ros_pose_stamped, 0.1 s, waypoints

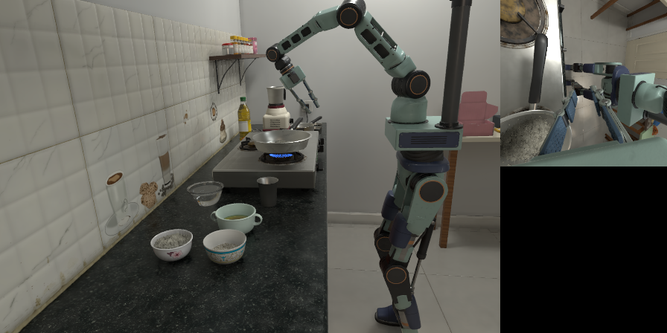R 414 -90 284, -53 -7 -85, -81 -26 53, 34. Base. Camera 333 1489 501, 22 -93 -29, -97 -21 -6
pose: {position: {x: 0.4143, y: -0.0896, z: 0.2841}, orientation: {x: 0.768, y: -0.578, z: -0.196, w: 0.194}}
gripper: {position: 0.0338}
base: {forward: 0.0000, left: 0.0000, turn_left: 0.000}

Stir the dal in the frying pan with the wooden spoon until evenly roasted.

pose: {position: {x: 0.4551, y: -0.1679, z: 0.2836}, orientation: {x: 0.619, y: -0.760, z: -0.195, w: 0.039}}
base: {forward: 0.0001, left: -0.0002, turn_left: -0.001}
